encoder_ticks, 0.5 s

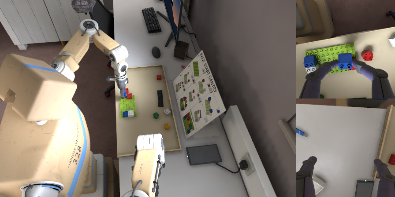R joints 106 12 -98 94 -84 13 82, 390 -123 153, 0 0 -100, 0 100 0, 126, tips 0 -74 146, 0 74 147. L joints 108 71 -117 126 -77 -3 45, 284 404 75, 0 -1 -100, 15 99 -1, 25, tips 0 20 145, 0 -21 146. Torso joints 435. Base. Camera 333 -420 1110, 7 59 -80, 99 -12 -1
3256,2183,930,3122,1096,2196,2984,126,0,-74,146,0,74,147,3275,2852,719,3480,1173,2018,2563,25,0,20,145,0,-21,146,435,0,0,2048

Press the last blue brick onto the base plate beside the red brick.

3256,2183,930,3122,1096,2196,2984,126,0,-74,146,0,74,147,3220,2860,705,3437,1215,1975,2595,10,0,-6,133,0,19,124,435,0,0,2048
